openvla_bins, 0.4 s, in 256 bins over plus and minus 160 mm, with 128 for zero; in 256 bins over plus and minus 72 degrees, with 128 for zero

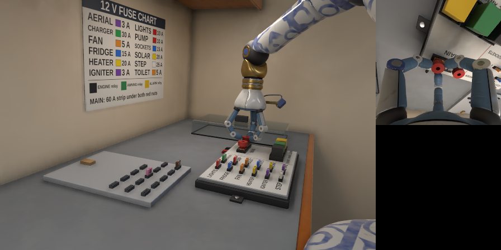R 174 44 820, -7 99 14, -49 9 -87, 27, tips 0 -21 132, 19 11 133, -19 11 133. Base. Camera 254, 5 -98 -21

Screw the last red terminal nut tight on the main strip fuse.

128 129 128 128 124 127 38 128 127 128 128 127 128 128 128 128 128 128 128
